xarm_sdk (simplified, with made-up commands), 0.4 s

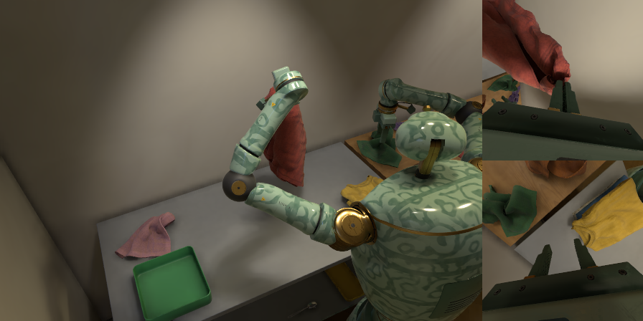R 503 -215 240, 0 0 -100, -91 41 0, 44. L 513 225 569, 83 -31 -47, 52 11 85, 4. Base. Camera -423 706 1152, 72 -25 -64, -37 -93 -6
right.set_servo_cartesian([503.0, -215.0, 240.0, 179.8, -0.3, -113.9])
right.set_gripper_position(340)
left.set_servo_cartesian([512.7, 225.5, 568.9, 118.8, 14.8, 77.4])
left.set_gripper_position(28)
base.move(0.0, 0.0, 0.0)

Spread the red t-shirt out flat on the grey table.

right.set_servo_cartesian([503.0, -215.1, 239.9, 179.8, -0.3, -113.9])
left.set_servo_cartesian([512.6, 225.5, 569.1, 118.7, 14.8, 77.4])
left.set_gripper_position(10)
